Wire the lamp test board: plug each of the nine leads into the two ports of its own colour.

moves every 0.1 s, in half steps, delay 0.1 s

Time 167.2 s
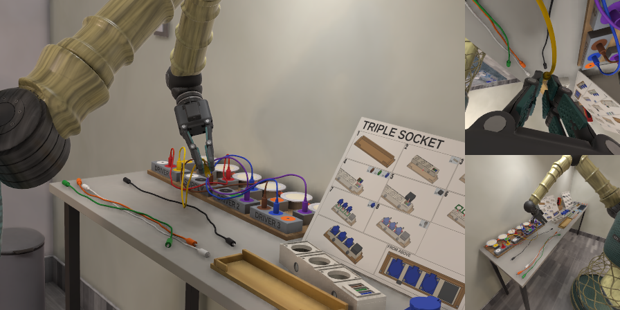C514 R487612674525575439596475509011e487492617

R482492603531520492500e478508527
R482494603531518492500e478510527
R482496601530518494500
R482498601530520494500
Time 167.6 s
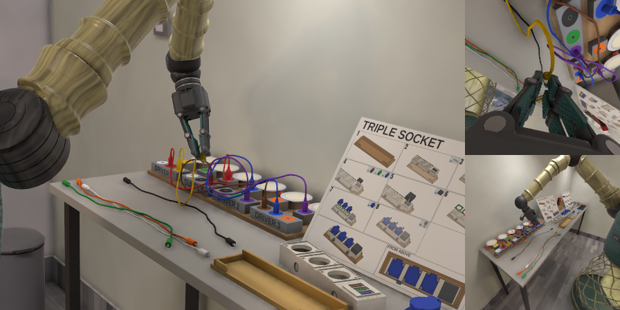C514 R483610697522586453594469488011e482494623

R480498603531520492500
R480498603531520492500e472514534
R480500603531518492500e474518535
R482504603531518492500e470520534
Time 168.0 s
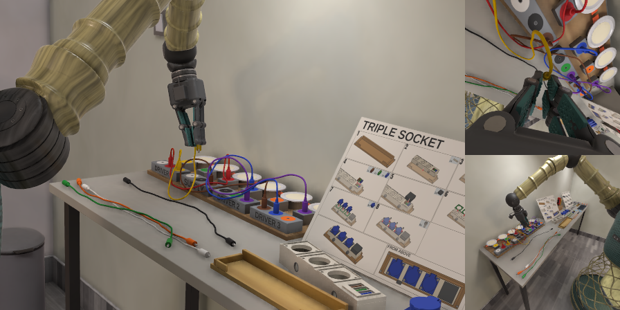C514 R479609719520593469589470467011e476497631

R480506601531520492500
R478506603531520492500
R478506603531518492500
R480510603533518492500e464530540
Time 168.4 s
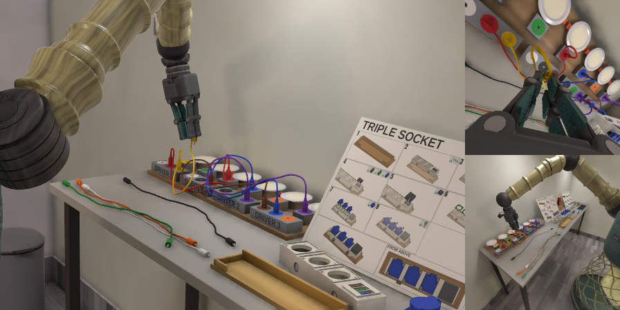C514 R475610741522597486581474448011e468501639

R482512603533520492500
R480516603530520494500
R478524603531518492500
R478536597531518492500
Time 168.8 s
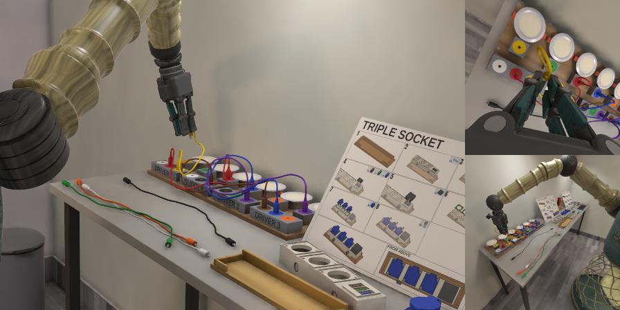C514 R471612763526596504571484432011e459509649

R482554577531520492500
R489568553531520492500e462534528
R493570526527514492500e471520518
R496562506518510495500
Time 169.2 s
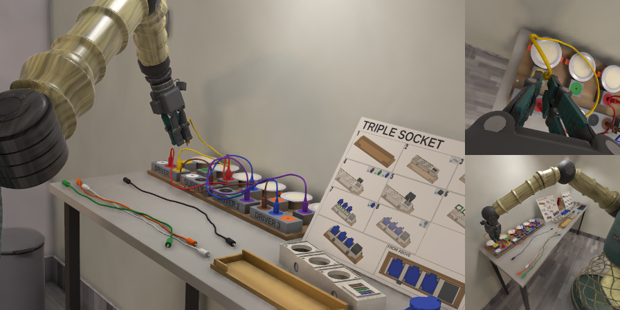C514 R468624778533592520560496420011e449519657

R498544498510506497500
R498526498
R500512498
hold
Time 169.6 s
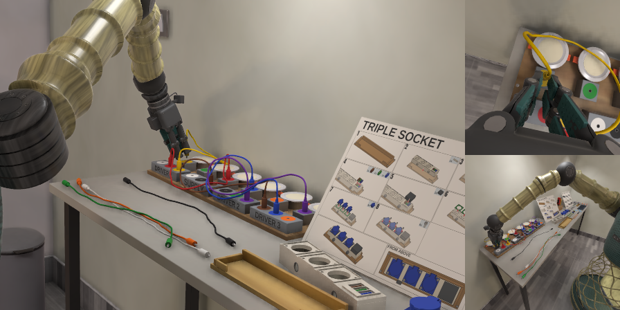C514 R467632779536590524556500417011e445521659

hold
R498500500
hold
hold
R500504500
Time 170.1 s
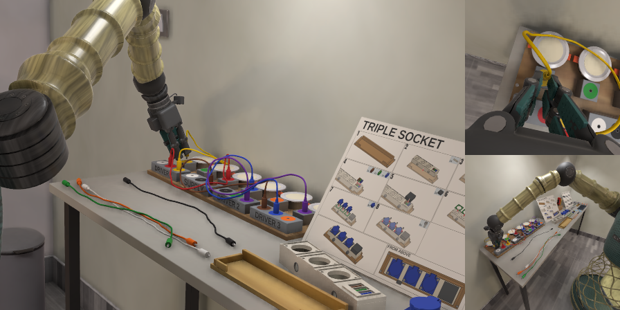C514 R467633779536590524557500418011e445522659

R500508500
R500512500
R498516500
R498518500
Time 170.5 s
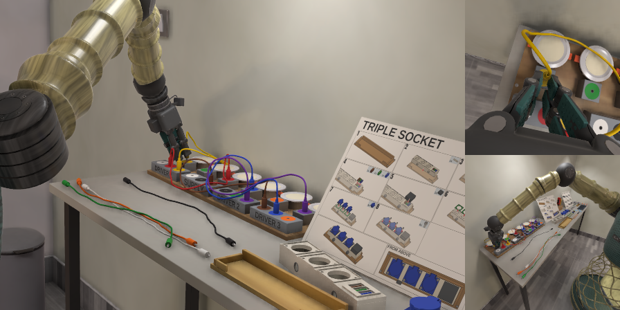C514 R467634779536590524557500418011e445522660

R498520498
R500526498
R500530500
R500530500
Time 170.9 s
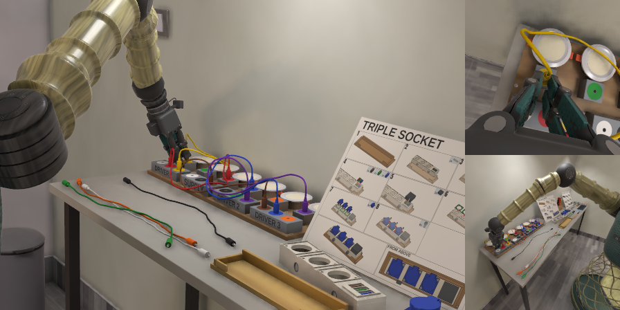C514 R467636779537589525556500417011e444523661

hold
hold
R500510500
R500500500
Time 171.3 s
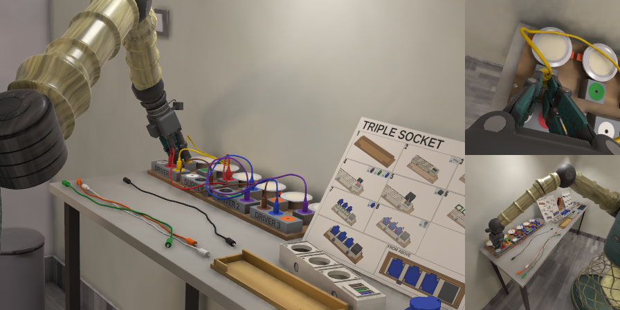C514 R467637779537589525556500417011e443524661

R498498500
hold
R498498500
hold
R498498500500500502516
